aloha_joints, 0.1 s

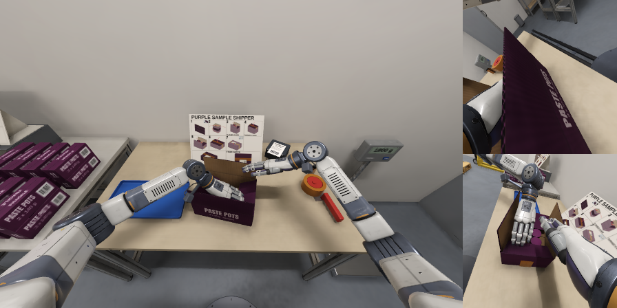R joints 32 34 -25 97 84 -83 -25, 502 -136 177, -25 26 -93, 46 88 12, 29, tips 56 104 75, 26 143 97, 4 154 102, -18 145 97, -39 121 88. L joints 47 30 -65 90 85 -68 -56, 470 38 69, 0 0 -100, 21 98 0, 96, tips 15 36 107, 21 -130 107, 4 -129 109, -13 -131 104, -31 -125 83. Torso joints 752. Base. Head 0 43. Camera 131 -1 689, 73 0 -68, 0 -100 0
[0.826, 0.525, -1.134, 1.576, 1.475, -1.184, -0.984, 1.00, 0.015, 0.036, 0.107, 0.021, -0.130, 0.107, 0.004, -0.129, 0.109, -0.013, -0.131, 0.104, -0.031, -0.125, 0.083, 0.563, 0.589, -0.441, 1.686, 1.458, -1.444, -0.437, 0.31, 0.056, 0.104, 0.075, 0.026, 0.143, 0.097, 0.004, 0.154, 0.102, -0.018, 0.145, 0.097, -0.039, 0.121, 0.088, 0.752, 0.000, 0.000, 0.000, 0.000, 0.749]

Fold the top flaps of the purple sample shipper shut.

[0.822, 0.524, -1.135, 1.569, 1.478, -1.183, -0.989, 1.00, 0.016, 0.035, 0.108, 0.021, -0.130, 0.107, 0.004, -0.128, 0.110, -0.013, -0.131, 0.105, -0.031, -0.125, 0.083, 0.795, 0.486, -0.498, 1.496, 1.510, -1.607, -0.181, 0.31, 0.056, 0.104, 0.075, 0.026, 0.143, 0.097, 0.004, 0.154, 0.101, -0.018, 0.145, 0.097, -0.040, 0.123, 0.085, 0.751, 0.000, 0.000, 0.000, 0.002, 0.749]
